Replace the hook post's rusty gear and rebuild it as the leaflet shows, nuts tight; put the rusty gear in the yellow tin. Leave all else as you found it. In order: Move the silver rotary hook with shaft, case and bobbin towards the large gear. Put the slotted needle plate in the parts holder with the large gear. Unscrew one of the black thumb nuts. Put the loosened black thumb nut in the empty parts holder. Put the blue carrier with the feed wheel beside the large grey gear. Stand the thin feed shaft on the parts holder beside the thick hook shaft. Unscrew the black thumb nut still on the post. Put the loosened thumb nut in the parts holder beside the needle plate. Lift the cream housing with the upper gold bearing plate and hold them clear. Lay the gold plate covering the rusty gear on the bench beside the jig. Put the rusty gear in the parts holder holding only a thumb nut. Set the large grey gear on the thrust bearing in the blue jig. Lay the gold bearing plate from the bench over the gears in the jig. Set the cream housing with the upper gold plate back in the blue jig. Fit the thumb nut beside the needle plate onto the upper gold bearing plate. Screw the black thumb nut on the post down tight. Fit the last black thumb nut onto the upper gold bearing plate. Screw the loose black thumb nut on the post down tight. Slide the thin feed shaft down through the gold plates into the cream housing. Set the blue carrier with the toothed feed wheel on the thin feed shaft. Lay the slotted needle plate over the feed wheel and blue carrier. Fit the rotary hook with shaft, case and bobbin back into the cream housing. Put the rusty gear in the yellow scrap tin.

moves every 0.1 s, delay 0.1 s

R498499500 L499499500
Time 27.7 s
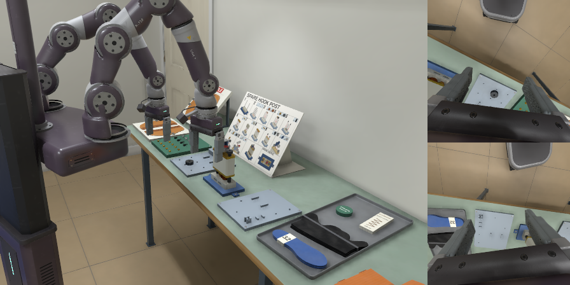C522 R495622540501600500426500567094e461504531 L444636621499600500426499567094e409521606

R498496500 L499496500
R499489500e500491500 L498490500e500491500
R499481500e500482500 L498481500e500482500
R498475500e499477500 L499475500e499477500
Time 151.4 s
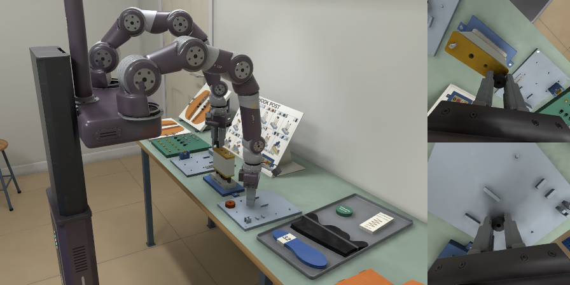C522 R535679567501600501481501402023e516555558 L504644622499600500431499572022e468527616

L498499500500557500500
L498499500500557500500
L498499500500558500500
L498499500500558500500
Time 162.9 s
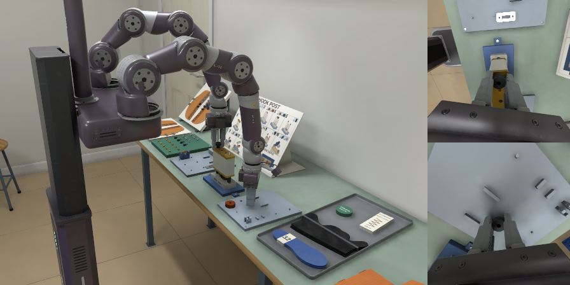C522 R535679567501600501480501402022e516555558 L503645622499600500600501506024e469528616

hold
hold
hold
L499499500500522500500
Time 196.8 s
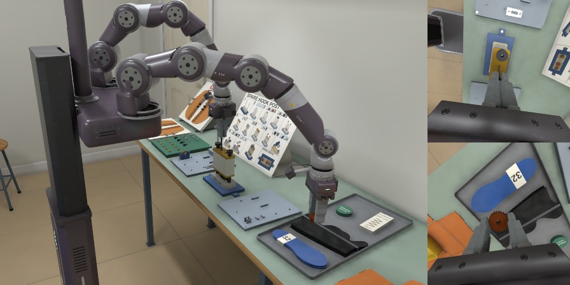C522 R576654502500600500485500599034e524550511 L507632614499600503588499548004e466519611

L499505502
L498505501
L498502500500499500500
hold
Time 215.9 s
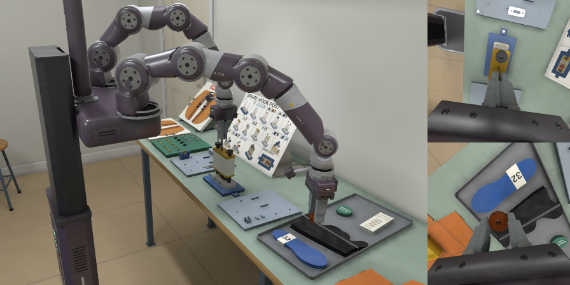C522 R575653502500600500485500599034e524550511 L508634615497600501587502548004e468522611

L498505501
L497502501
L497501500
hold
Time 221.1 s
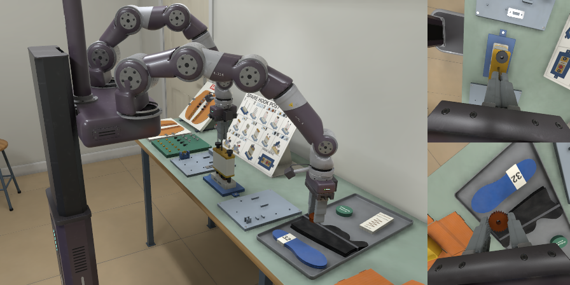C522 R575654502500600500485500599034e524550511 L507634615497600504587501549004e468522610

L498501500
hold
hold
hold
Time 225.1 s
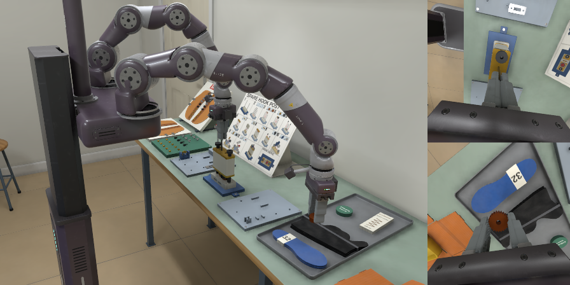C522 R576654502500600500485500599034e524550511 L507634615499600498588502548004e467521613

L497501501
hold
L497500501
hold
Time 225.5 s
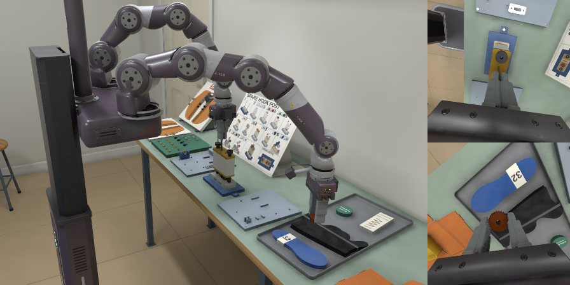C522 R576654502500600500485500599034e524550511 L507634615499600498588502548004e467521613

hold
L498500501500500501500
L499501501500500503500
L499504501
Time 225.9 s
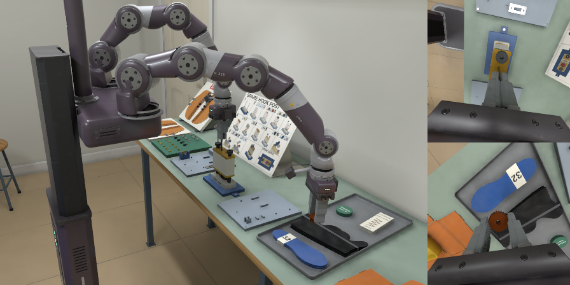C522 R576654502500600500485500599034e524550511 L507634615498600498588503548004e467521613

L498507501
hold
L497508500
hold
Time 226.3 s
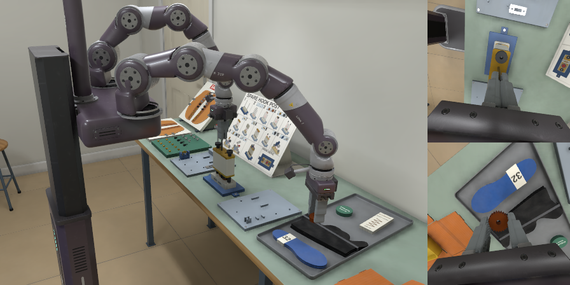C522 R575653502500600500485500599034e524550511 L508634615497600498588504548004e468522613

hold
L498504501
L498501501
hold
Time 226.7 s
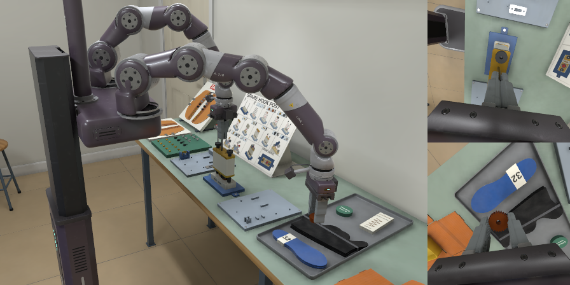C522 R576654502500600500485500599034e524550511 L508634615497600498588504548004e468522613

hold
L497500500
hold
hold
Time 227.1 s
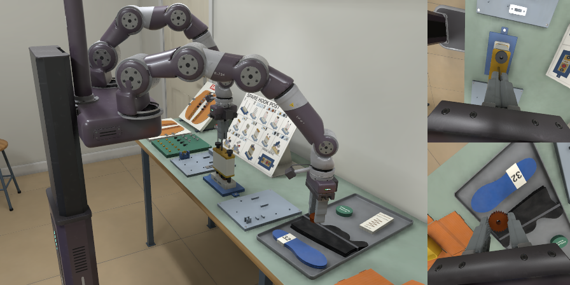C522 R576654502500600500485500599034e524550511 L507634615497600498588504548004e468522613

hold
L498499501500500501526
hold
hold
L499499500
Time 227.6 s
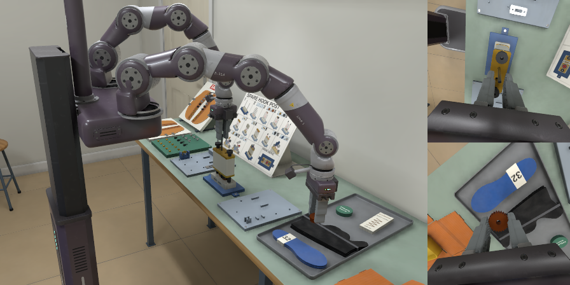C522 R576654502500600500485500599034e524550511 L507634615496600498588505548030e468522613

hold
hold
L499498501
L498493501501500499500
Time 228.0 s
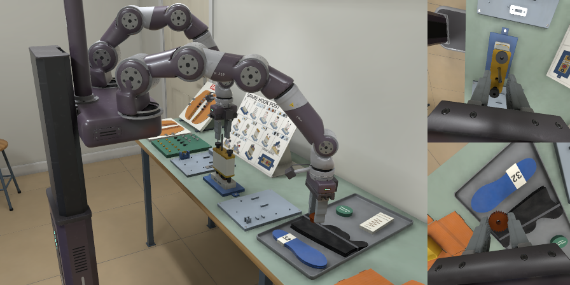C522 R576654502500600500485500599034e524550511 L507634615496600498588504548030e468522613

L498486502501500498500
L498482502501500497500
L498483502502500497500
L498490501
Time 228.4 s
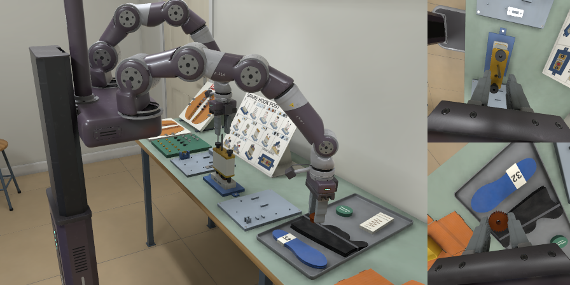C522 R576654502500600500485500599034e524550511 L507628616500600500588500548030e465516612

hold
hold
L498499501
hold
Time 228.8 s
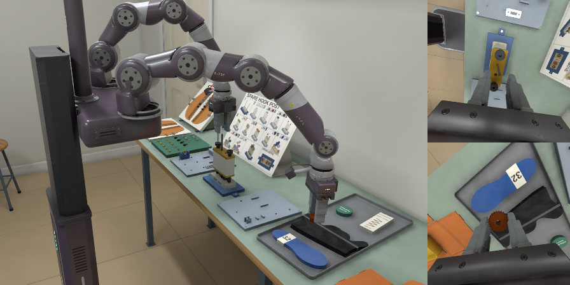C522 R576654502500600500485500599034e524550511 L507627616500600501588500548030e464516612

L498501501497500500500
L499505503492500500500
L499509504492500500500
L499512502
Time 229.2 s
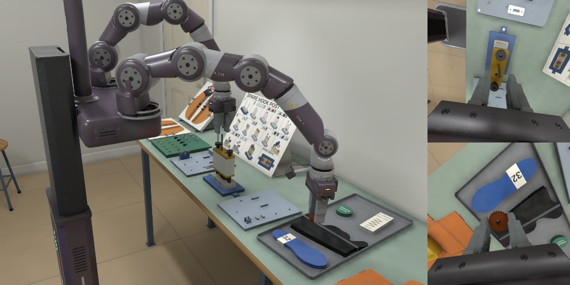C522 R576654502500600500485500599034e524550511 L507629616499600493588504548030e465518615

L498511500499500500500
hold
hold
hold
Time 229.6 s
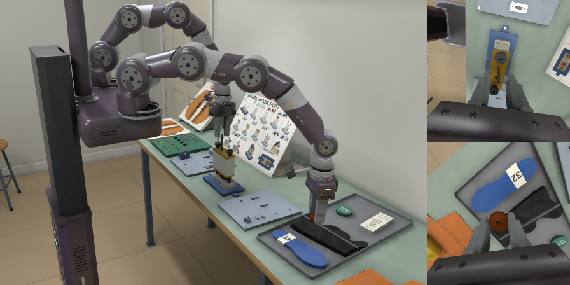C522 R576654502500600500485500599034e524550511 L507632616499600492588505548030e466520616

hold
L499499501500500500470
hold
hold
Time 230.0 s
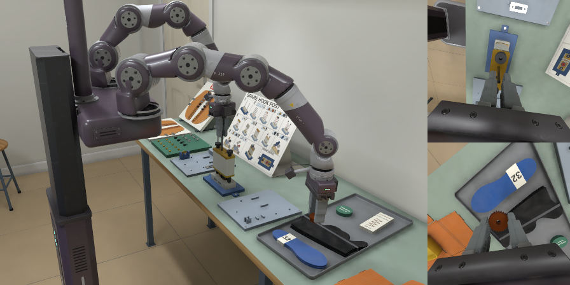C522 R576654502500600500485500599034e524550511 L507632616499600492588505548005e466520616

hold
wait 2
L498498499501500500500
L498496498504500500500
L498495497506500500500
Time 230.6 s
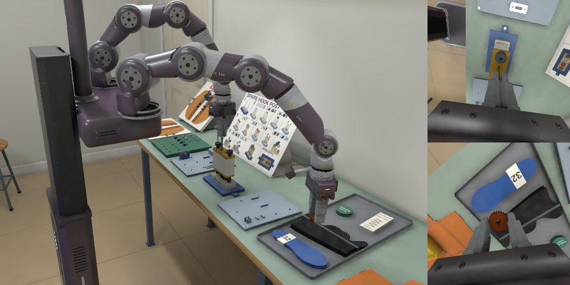C522 R576654502500600500485500599034e524550511 L507632616499600495588504548004e466519614

L498496496507500500500
L498498497
L499499499502500500500
hold
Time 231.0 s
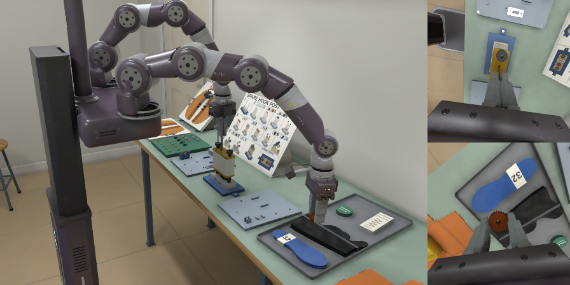C522 R576654502500600500485500599034e524550511 L507631615499600502588500548004e466518611

hold
hold
hold
L498500500
L498501500
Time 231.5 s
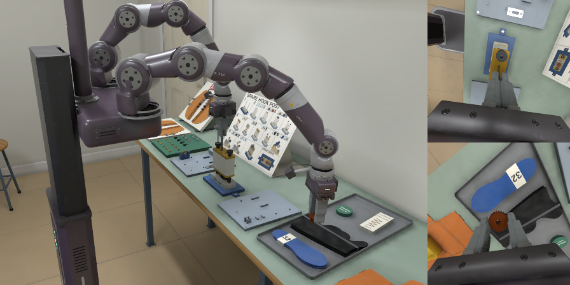C522 R576654502500600500485500599034e524550511 L507631615499600502588500548004e466518611

L498504501
L498505501
L498504501500500499500
hold
